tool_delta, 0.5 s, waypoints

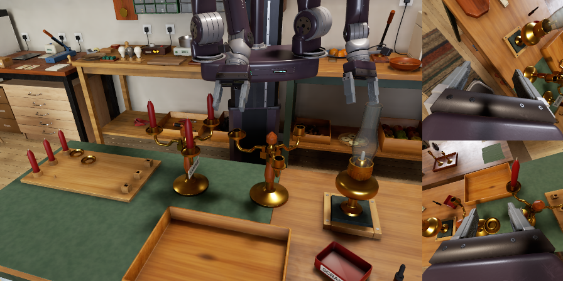R 31 347 812, -22 64 -74, -94 5 33, 66. L 461 398 921, 1 83 -56, -90 -24 -38, 94. Base. Camera 633, -3 49 87, 100 5 0

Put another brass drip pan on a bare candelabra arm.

R582627483470500523503 L500501500500500500500 B500500500
